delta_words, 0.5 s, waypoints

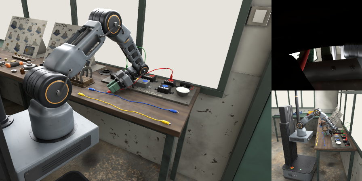R -100 401 852, -76 52 -39, 46 1 -89, 18. Base. Camera 425, 3 43 90, 100 -7 0

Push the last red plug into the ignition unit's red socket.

R down 1 close 18 B500500500
